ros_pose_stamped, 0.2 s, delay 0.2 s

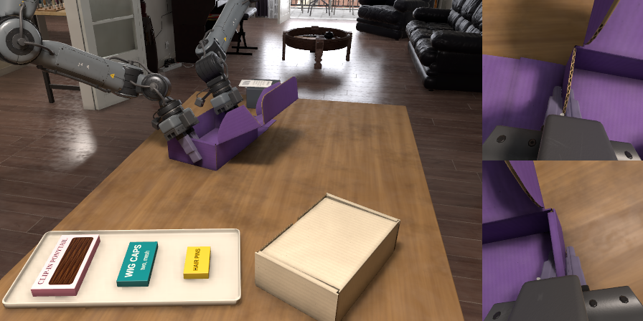R 297 -121 32, 58 0 -81, 0 -100 0, 14. L 298 114 21, 52 0 -85, 0 -100 0, 6. Base. Camera 902 -964 552, -44 77 -46, 87 49 -1
right_pose: {position: {x: 0.2974, y: -0.1212, z: 0.0323}, orientation: {x: 0.952, y: -0.002, z: 0.305, w: 0.001}}
right_gripper: {position: 0.0142}
left_pose: {position: {x: 0.2982, y: 0.1136, z: 0.0205}, orientation: {x: 0.963, y: 0.000, z: 0.270, w: 0.000}}
left_gripper: {position: 0.0064}
base: {forward: 0.0000, left: 0.0000, turn_left: 0.000}

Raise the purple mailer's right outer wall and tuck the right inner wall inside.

right_pose: {position: {x: 0.2970, y: -0.1209, z: 0.0150}, orientation: {x: 0.952, y: -0.002, z: 0.305, w: 0.001}}
right_gripper: {position: 0.0118}
left_pose: {position: {x: 0.2956, y: 0.1147, z: 0.0146}, orientation: {x: 0.963, y: -0.004, z: 0.269, w: 0.001}}
left_gripper: {position: 0.0001}
base: {forward: 0.0001, left: 0.0000, turn_left: 0.000}
